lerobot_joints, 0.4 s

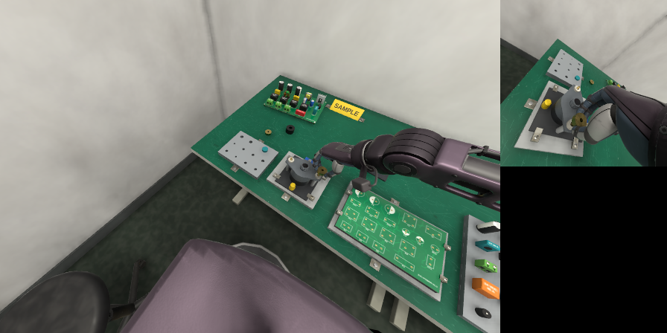R joints 98 43 -104 124 76 -45 23, 420 -16 860, 0 0 -100, 45 89 0, 17, tips 13 23 104, 20 54 105, 6 53 105, -9 35 47, -18 35 43. Torso joints 546. Base. Camera 111 33 1254, 47 28 -84, 51 -86 0
{"j1.pos": 98.2, "j2.pos": 43.4, "j3.pos": -104.1, "j4.pos": 123.6, "j5.pos": 76.5, "j6.pos": -44.6, "j7.pos": 22.8, "grip.pos": 21, "thumb_x.pos": 12.8, "thumb_y.pos": 23.3, "thumb_z.pos": 104.3, "index_x.pos": 19.9, "index_y.pos": 53.7, "index_z.pos": 105.2, "middle_x.pos": 5.7, "middle_y.pos": 52.7, "middle_z.pos": 105.5, "ring_x.pos": -8.7, "ring_y.pos": 35.3, "ring_z.pos": 47.2, "little_x.pos": -18.2, "little_y.pos": 34.6, "little_z.pos": 43.0, "t1.pos": 546.5, "forward.pos": 0.0, "left.pos": 0.0, "turn_left.pos": 0.0}

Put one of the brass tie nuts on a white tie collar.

{"j1.pos": 98.1, "j2.pos": 43.1, "j3.pos": -104.1, "j4.pos": 123.3, "j5.pos": 76.4, "j6.pos": -44.6, "j7.pos": 23.0, "grip.pos": 3, "thumb_x.pos": 13.8, "thumb_y.pos": 35.1, "thumb_z.pos": 101.6, "index_x.pos": 18.9, "index_y.pos": 47.4, "index_z.pos": 103.3, "middle_x.pos": 5.2, "middle_y.pos": 47.6, "middle_z.pos": 103.7, "ring_x.pos": -8.9, "ring_y.pos": 35.5, "ring_z.pos": 47.0, "little_x.pos": -17.9, "little_y.pos": 34.6, "little_z.pos": 42.9, "t1.pos": 546.5, "forward.pos": 0.0, "left.pos": 0.0, "turn_left.pos": 0.0}
